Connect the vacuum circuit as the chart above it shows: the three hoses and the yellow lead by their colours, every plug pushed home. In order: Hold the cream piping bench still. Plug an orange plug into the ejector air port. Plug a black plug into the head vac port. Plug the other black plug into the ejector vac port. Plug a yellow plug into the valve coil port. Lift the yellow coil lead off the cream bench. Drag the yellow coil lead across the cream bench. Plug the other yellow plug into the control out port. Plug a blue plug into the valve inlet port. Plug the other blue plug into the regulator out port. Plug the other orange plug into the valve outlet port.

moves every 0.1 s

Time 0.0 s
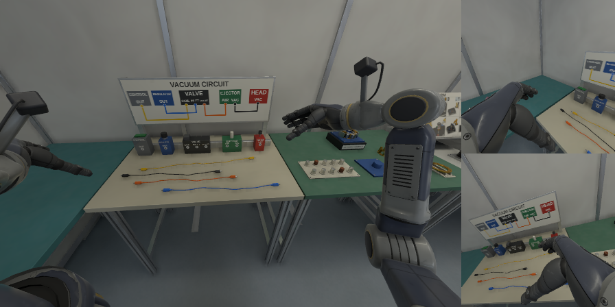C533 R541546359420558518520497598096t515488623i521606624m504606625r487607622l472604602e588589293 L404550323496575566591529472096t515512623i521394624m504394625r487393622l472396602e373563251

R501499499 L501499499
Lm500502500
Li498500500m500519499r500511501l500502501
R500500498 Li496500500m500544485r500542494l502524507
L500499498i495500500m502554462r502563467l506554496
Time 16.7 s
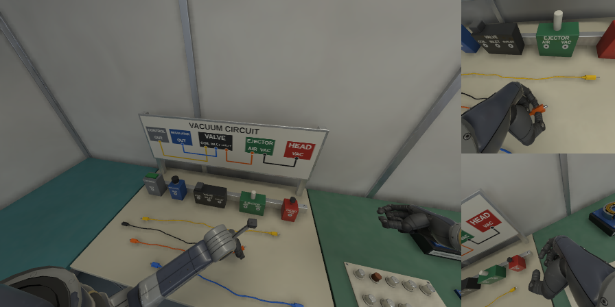C533 R604599320429557542564528571014t517527606i517567608m506544574r490540566l479539560e588625249 L507656322545587481534463414000t518464605i519444607m506455562r490457556l478459551e427632274

L500495516485474489500e514502507
L500496516485474489500e510500510
L500496516486475490500e507498512
L501495515486475490500e506498511
L501495515485474489500e506498510
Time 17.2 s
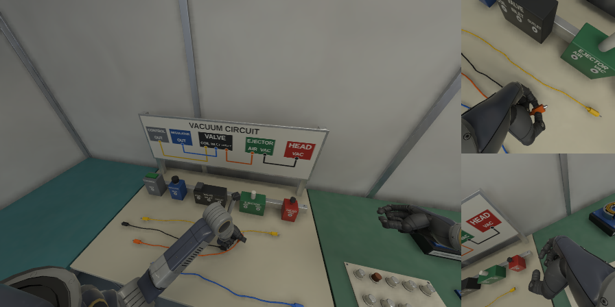C533 R604599320429557542564528571014t517527606i517567608m506544574r490540566l479539560e588625249 L509654331570570486558433453000t518463604i519445606m506455562r490457556l478459551e433632279

L500495514485474489500e505498509
L500496512487477491500
L500496510490482493500
L500497507493489495500
hold
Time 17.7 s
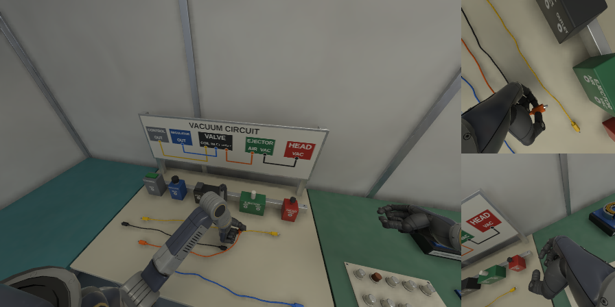C533 R604599320429557542564528571014t517527606i517567608m506544574r490540566l479539560e588625249 L510651337581558499558419487000t518463605i519445606m506455562r490457556l478459551e435631282

L499500499500499499500
hold
hold
hold
hold
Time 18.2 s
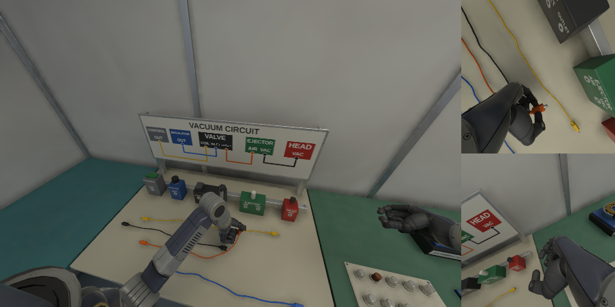C533 R604599320429557542564528571014t517527606i517567608m506544574r490540566l479539560e588625249 L510651337582558499557419487000t518463605i519445607m506455562r490457556l478459551e435631281

hold
L499500500
Lt502485492i503515490
Lt502490495i502511493m500500499r499499499l500499499
Lt501494498i501507496
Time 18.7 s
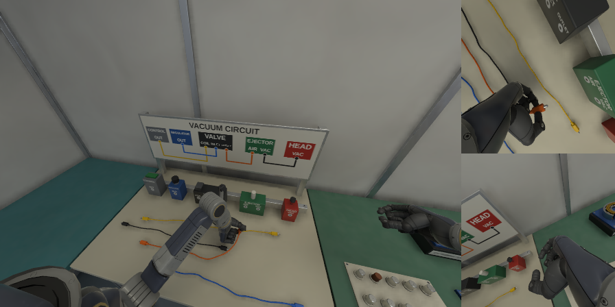C533 R604599320429557542564528571014t517527606i517567608m506544574r490540566l479539560e588625249 L510652337581558499557419487000t518464605i520445607m506455562r490456555l478458551e435631281

hold
Lt502494497m500500501
hold
Lt502490496i502509496r500500501
hold
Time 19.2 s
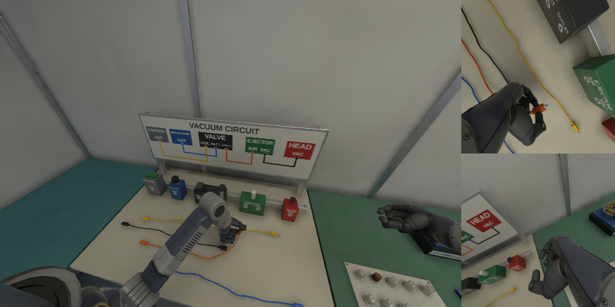C533 R604599320429557542564528571014t517527606i517567608m506544574r490540566l479539560e588625249 L510652337581558499557419487000t519464605i520444608m506455562r489456555l478458550e435631281

hold
L504499519498499501500
L510499538495497501500t501491496i500510494
L513501544495497501500t501490495i500512493l501501501
L512505541496497501500t502487493i502513491
